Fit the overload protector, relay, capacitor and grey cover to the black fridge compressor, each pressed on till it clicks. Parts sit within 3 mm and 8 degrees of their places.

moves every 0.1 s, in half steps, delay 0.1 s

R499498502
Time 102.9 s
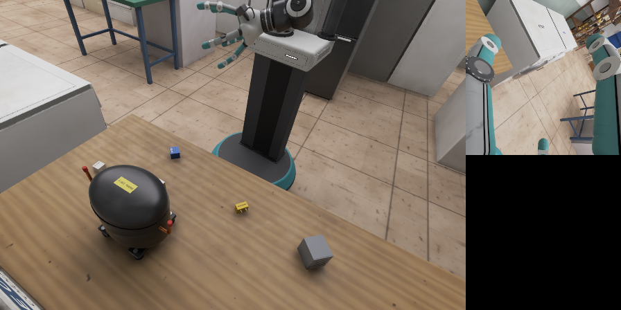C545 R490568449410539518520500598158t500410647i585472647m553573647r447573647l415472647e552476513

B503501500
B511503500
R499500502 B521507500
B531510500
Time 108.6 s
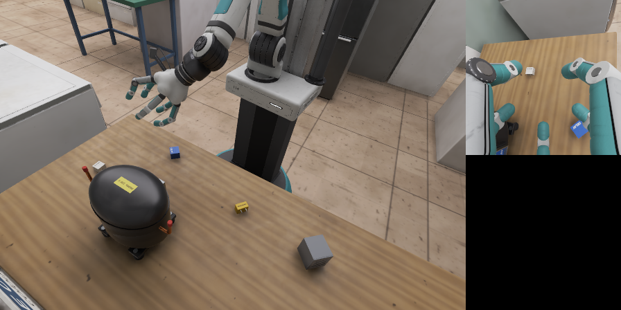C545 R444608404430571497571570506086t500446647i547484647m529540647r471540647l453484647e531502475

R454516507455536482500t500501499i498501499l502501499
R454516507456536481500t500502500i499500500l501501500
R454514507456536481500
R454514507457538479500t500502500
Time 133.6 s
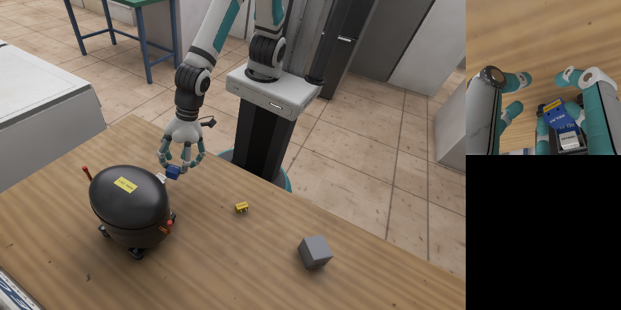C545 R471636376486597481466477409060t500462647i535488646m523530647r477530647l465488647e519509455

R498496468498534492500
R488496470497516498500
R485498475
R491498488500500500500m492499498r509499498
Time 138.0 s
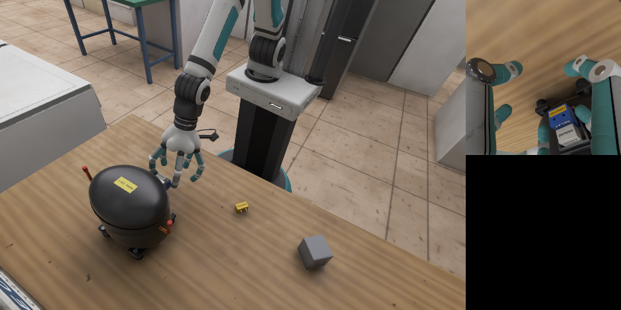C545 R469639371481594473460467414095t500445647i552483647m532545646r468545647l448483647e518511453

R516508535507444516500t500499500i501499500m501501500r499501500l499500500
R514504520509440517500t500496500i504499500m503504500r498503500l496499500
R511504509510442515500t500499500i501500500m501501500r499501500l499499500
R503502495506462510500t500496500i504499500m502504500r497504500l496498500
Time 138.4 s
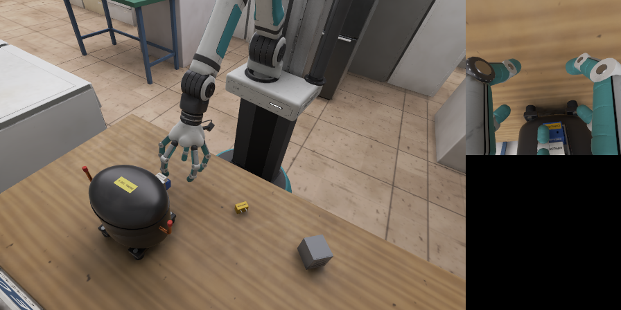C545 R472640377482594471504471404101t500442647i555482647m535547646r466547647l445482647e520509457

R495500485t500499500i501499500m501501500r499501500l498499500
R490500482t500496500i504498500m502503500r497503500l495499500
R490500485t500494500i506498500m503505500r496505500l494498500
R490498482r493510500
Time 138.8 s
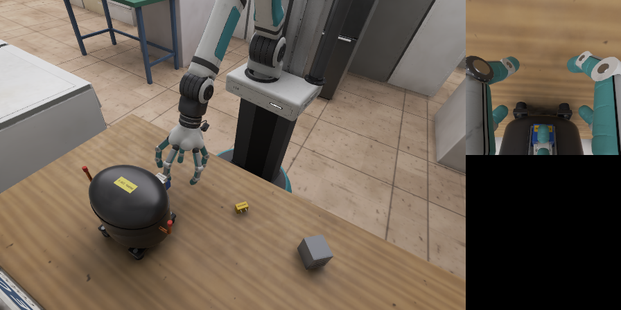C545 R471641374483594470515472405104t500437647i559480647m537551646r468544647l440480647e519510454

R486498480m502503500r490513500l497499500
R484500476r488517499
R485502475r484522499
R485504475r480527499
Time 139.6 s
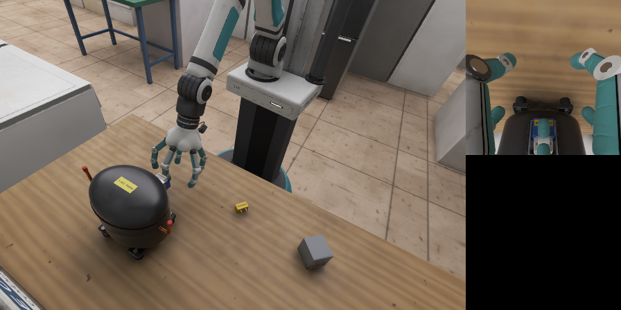C545 R470640372482593468516471406100t500434647i562480647m538553647r476534646l438479647e518511453

R482506471r464548491
Rr462551489
R481504470r460553487
hold
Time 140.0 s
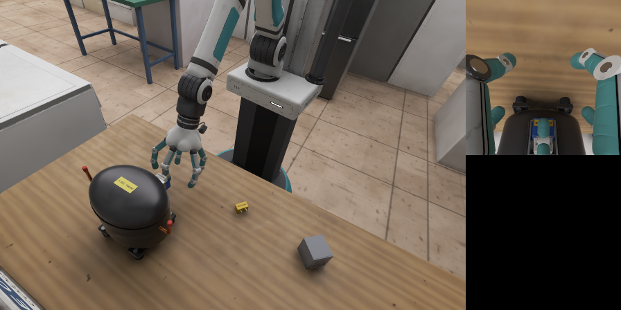C545 R470640372481593467516470406100t500434647i562480647m538553647r476534646l438479647e518511453

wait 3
R484504472
R493502489
R507500509
R526494527505498496500
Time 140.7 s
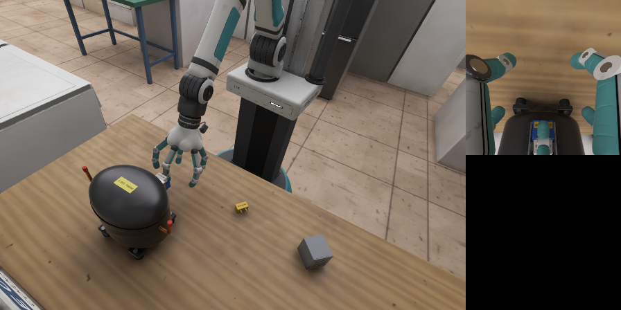C545 R471641373482593468516470406107t500434647i562480647m538553647r469542648l438479647e518510453

R550486534501496498500t500503500i498501500m499498500r488516497l501501500
R576488510495490501500t500507500i495502500m497495500r504498499l504502500
R595498477495484501500t500510500i492503500m495493500r511488502l508503500
R602502458502480497500t500510500i490503500m494492500r510488502l510503500
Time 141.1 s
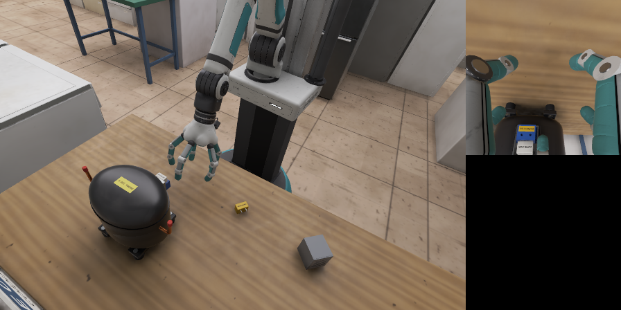C545 R484640376483592465521469407116t500439647i559481647m537550646r456560645l440481647e524506460

R599502451515480490500t500505500i490503500m494491500r507491501l511503500
R594502451532480482500i495501500m497496500r507490501l505501500
R589502453544482477500t500503500i496501500m497496500r507490500l505501500
R571500463535484481500t500501500i498501500m499499500r500499500l502501500
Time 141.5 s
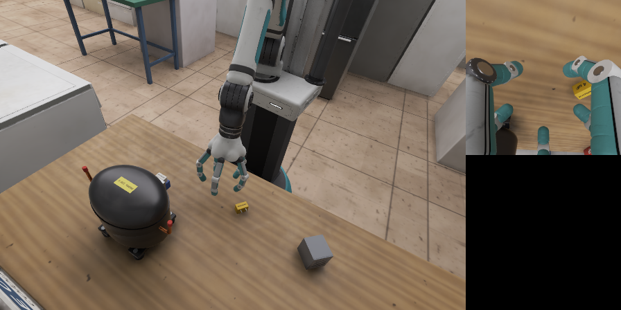C545 R505641366495598479533481407094t500446647i550483647m531542647r466547647l450483647e528509453

R548500477519490488500t500502500i497501500m498498500r499501500l503501500
R523498493506494494500t500502500i499501500m499499500r501499500l501501500
Rr503496500
hold
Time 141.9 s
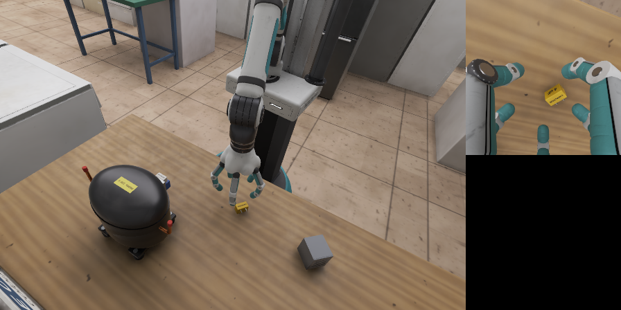C545 R515641362503600492538491408089t500449647i548485647m529541647r467545647l452484647e529513444

R499498502r503496500
R502502501
R502516501
R503532499
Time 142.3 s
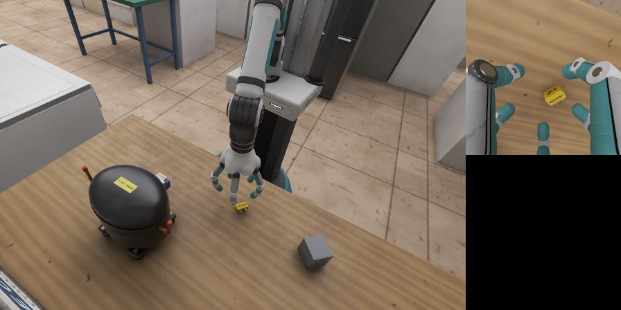C545 R515642362504600491538491408086t500449647i548485647m529541647r470541647l452485647e529513444

R503538499
R502538501500500500500
R501532503
R501528503
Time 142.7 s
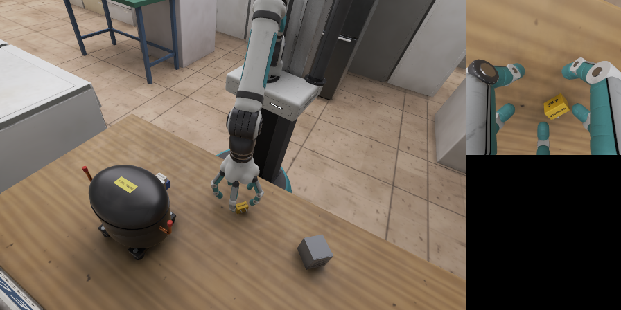C545 R515650361504600492538491408085t500449647i548485647m529541647r470541647l452485647e528516439

R501514503
hold
R499500502t500501500
Rt500504500i496501500m498497500r502497500l504501500
Rt500507500i493502500m496494500r504494500l507502500
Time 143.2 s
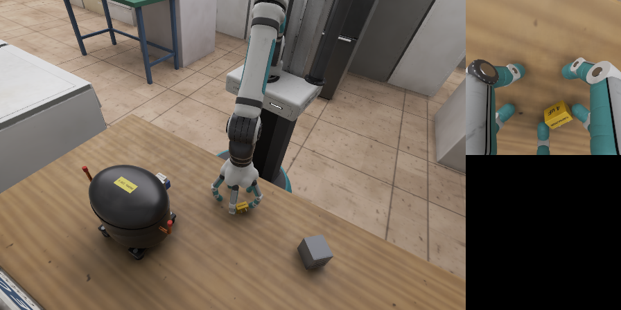C545 R515653361504600492538491408085t500450647i548485647m529541647r470541647l452485647e528518437

Rt500510500i490503500m494492500r506492500
Rt500506500i495501500m497496500r503495500l505502500
Rt500505500i495501500m497496500r503496500l505502500
Rt500502499i496501499m498497499r503497499l505501499
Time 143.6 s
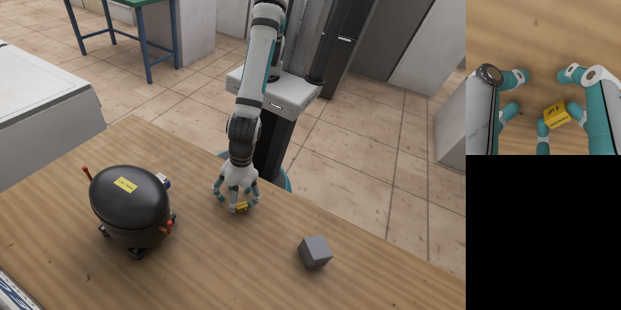C545 R515653361503600492538491408069t500458647i540487647m525534647r475534647l459487647e528518436

Rt500505498i492503497m495493497r506493497l508502497
Rt500501500i499500500m498499500r502499500l501500500
R499488502m498500501
R499474502r502502501
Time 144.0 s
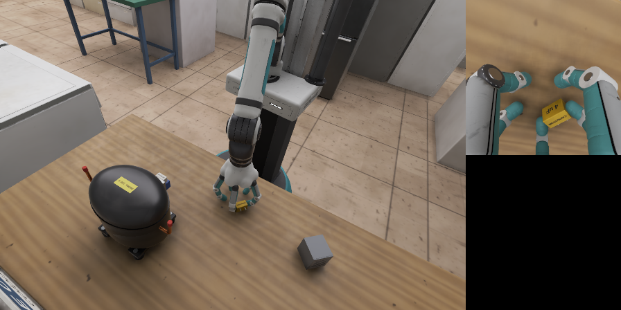C545 R515653361504600492538491408063t500461646i535488646m525531646r475531646l464488646e528518436

R501462503m497500500
R501456503i501500500
R499454502r503500499
R499460502m496500500r504500499
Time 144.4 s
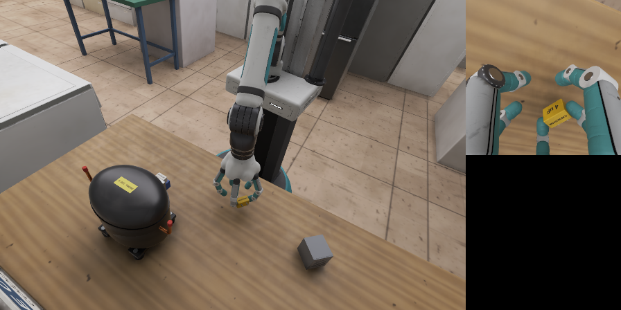C545 R515645361504600492538491408065t500461647i537488646m525532647r475532647l463488647e529515440

R499474502
R501488503m496500499r504499499
Rm496499499
Rm495499499
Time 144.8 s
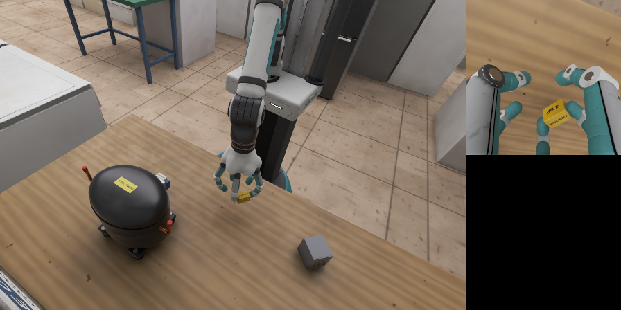C545 R515641361504600492538491408064t500461647i537488646m524532647r476532647l463488647e529513443

Rm495499499r504499499
R488496509497508501500r505499499
R466494517492522502500
R447490527478534506500
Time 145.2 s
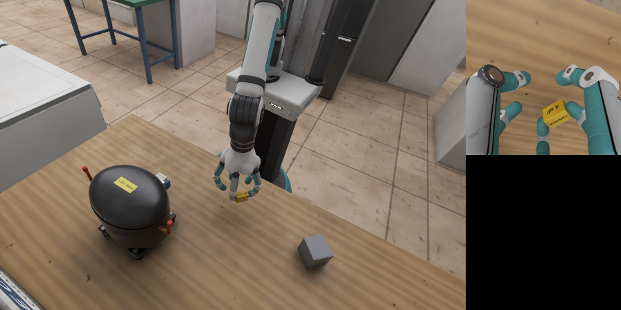C545 R513641362503599490534490407064t500461647i537488646m524532647r476532647l463488647e529513444

R433490535462546510500m494498498
R423486540457554509500
R412484543468560502500r506499499
R404484541493564489500
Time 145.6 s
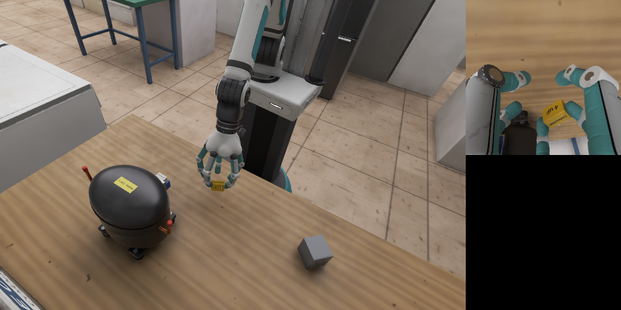C545 R495638370488593465494464407063t500461647i537488646m524531646r476532647l463488647e527506458

R404486536521562476500
R414488528532552473500
R426490514523542481500r507499499
R444494497511528490500m494500499
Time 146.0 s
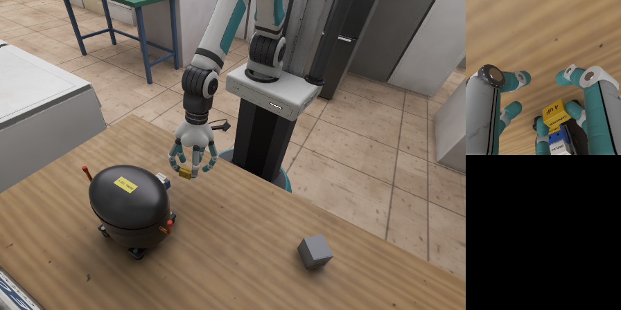C545 R478636376493598483456482412063t500461647i537488646m524531646r476532647l463488647e521508456

R463498480504514498500
R480500479
R493498489m493499499
Rr508498499
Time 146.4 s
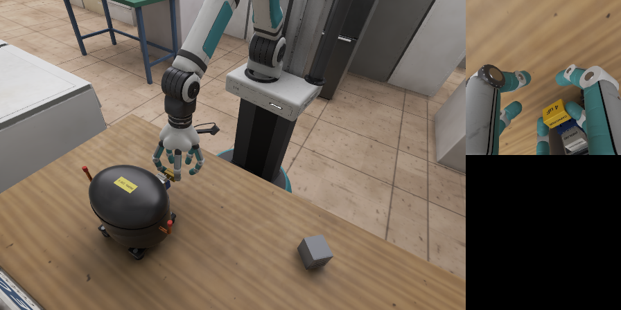C545 R471636372494599487447486416064t500461647i537488646m524532646r476532647l463488647e516512451

hold
hold
hold
R499498502503498499500m492499499r508499498
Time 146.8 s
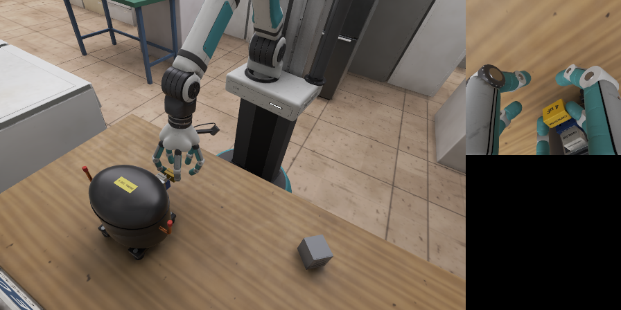C545 R471636372494599486447485416063t500461647i537488646m524532647r476531647l463488647e516512451

R497498501506498501500
R495500497
R494500494
R495498492
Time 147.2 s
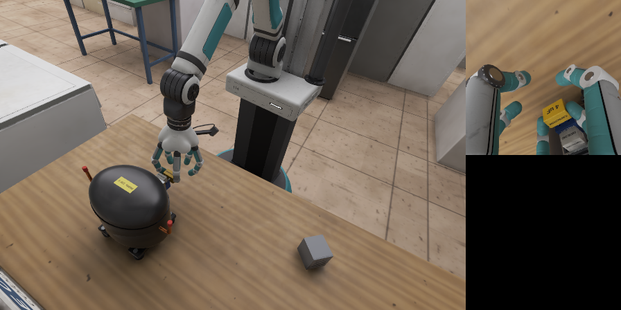C545 R470636371494599489448487415063t500461647i537488646m524532647r477531647l463488647e516513449

R493498491m491499499r508500498
R493498489
R491496488
R491496488r509503499
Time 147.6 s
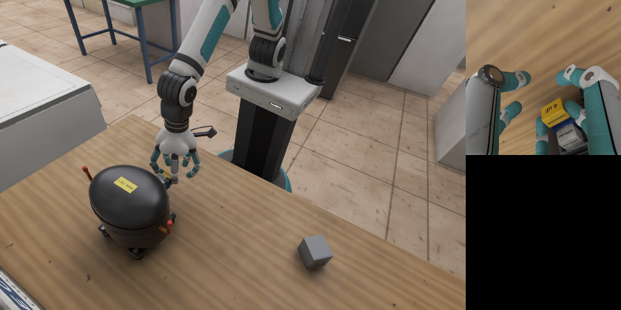C545 R469636369494599490448488415060t500461647i537488646m523529647r476529646l463488647e515514448

R491498488m492503499
R493498489m492504499r509505500
Rm492505499r510506500
Rm492506499r510507500
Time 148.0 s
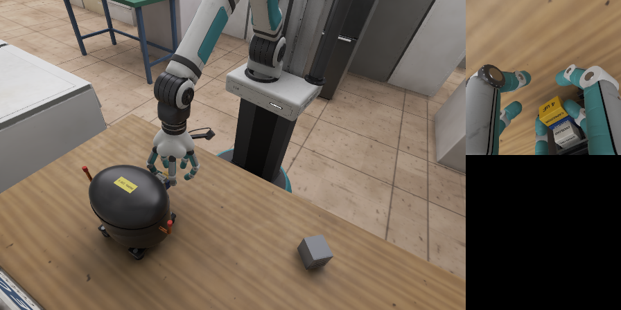C545 R468636367494599490448488415059t500461647i537488646m523528646r476528646l463488647e514515446

Rm492507499r510507500
R498496499t500499500i501500500m492509499r509509500l499500500
R500496500t500497500i503499500m493510500r508510500l497499500
R499496502t500499500i501500500r509509500l499500500
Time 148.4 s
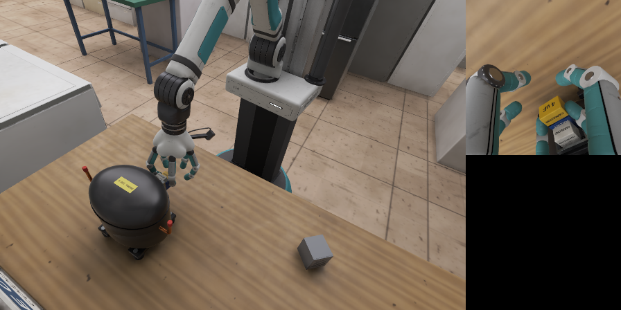C545 R468636368494599490448488415064t500459647i538488646m523532646r476532647l462488647e514515446

R501496503t500496500i504499500m495510500r507511499l496499500
R501498503t500499500i502500500r508509499l498500500
R501498503t500496500i505498500m497510499r505510499l496498500
R502496504t500499500i502499500m496506499r506507499l499499500
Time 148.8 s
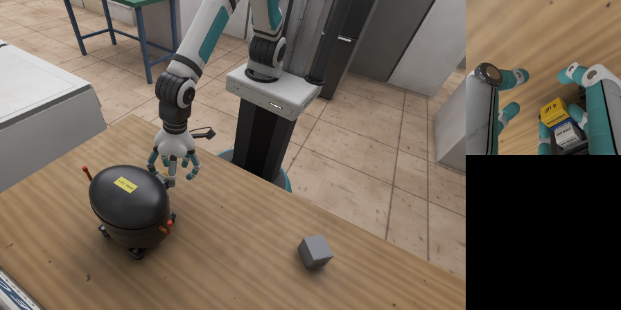C545 R469636368494599490448488415072t500457647i541487647m524538646r476538647l459487647e514515447

R502496504t500496500i504498500m499507499r503508499l496498500
R503498507t500498500i501500500m497504500r504505499l498500500
R502498508t500495500i504499500m499506500r502506499l495499500
R502498508t500498500i502500500m501501500r502502500l498500500
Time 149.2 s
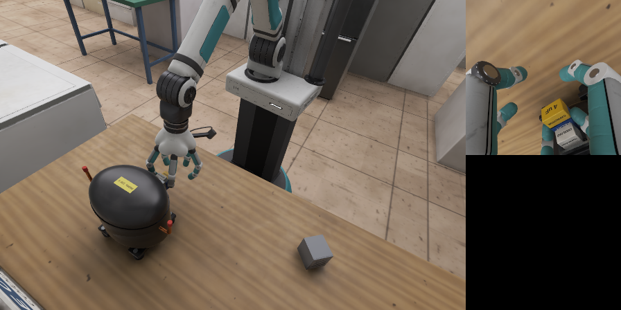C545 R469636369494599489448487415083t500453647i544486647m524545646r476546646l456486647e515514447

R503498507t500495500i505498500m504502500r499503500l495498500
R503498507t500498500i502499500m504499500r499499500l498499500
R505498508t500495500i505498500m506500500r497501500l495498500
R504498509t500493500i507498500m507501500r494503500l493498500
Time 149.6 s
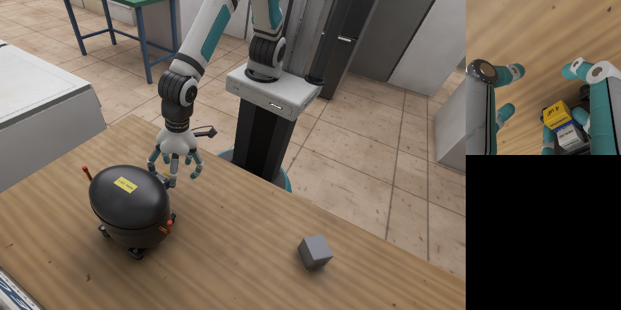C545 R470636370494599489448487415091t500449647i548484647m528546646r475549646l452484647e515514448

Rt500493500i507498500r493504500l493498500
Rm504501500r493499500
Rr495497500
Rr498496500
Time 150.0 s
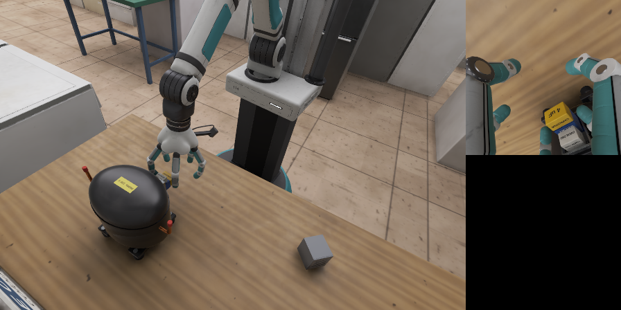C545 R470636371494599489448487415102t500442647i555482647m534547646r467550646l445482647e515513449

R500500507500496500500
R507506532496478507500
R513510557490458513500
R517512554490446517500
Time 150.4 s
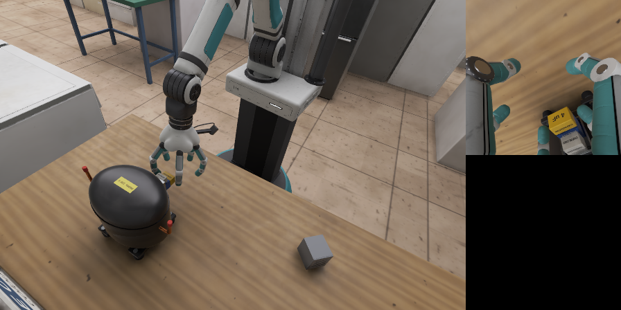C545 R471637375492599486459484410101t500442647i555482647m534547646r466548646l445482647e516512450

R515512537489440522500
R512512514490438524500
R509510501492444525500
R502506492495466516500
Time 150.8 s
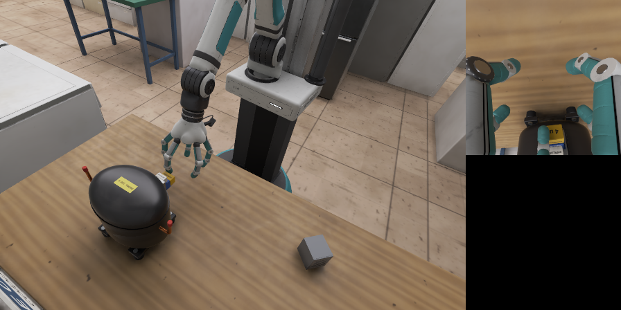C545 R474640380485595473505474404101t500442647i555482647m534547646r466547646l445482647e520508458

R495500485
R490498482500498500500
R490500482
R488502481
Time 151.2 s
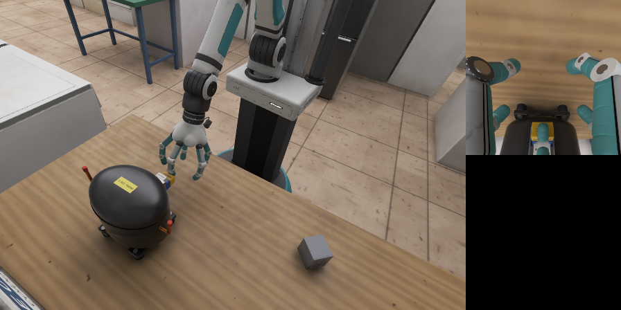C545 R473640377483594469517472405094t500442647i555482647m534547646r471539645l445482647e520508457

R487502478
R485504477r494509501
R485508477r490515502
R486508480
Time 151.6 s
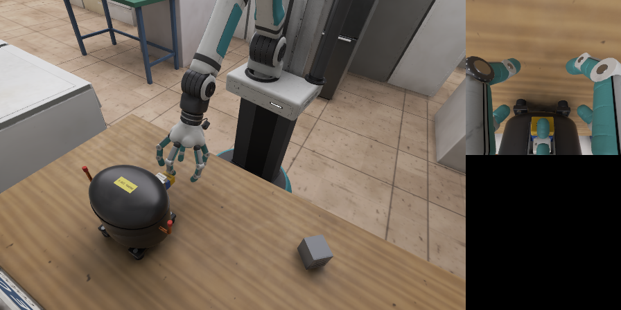C545 R472639375482593468517471406087t500442647i555482647m534547646r478530642l445482647e520509456

R486510480r485522505
R486510480r482525505
R488510481r479529506
R488512481r477532505
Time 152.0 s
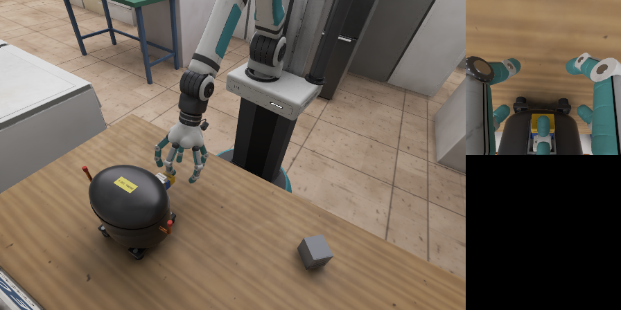C545 R471639374482593468517471406083t500442647i555482647m534547646r481526641l445482647e519509455

R486512480r474536505
R486512480r472539505
R487512478r469542504
Rr468544503
Rr466546502
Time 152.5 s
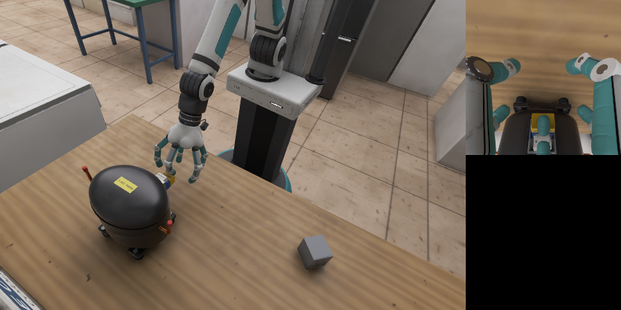C545 R471639374482593468517470406083t500442647i555482647m534547646r482526641l445482647e519509455

Rr465547500
R485512477r464549499
R488512481r463550498
R497510498r462551498
R511506516
R532498533505500496500
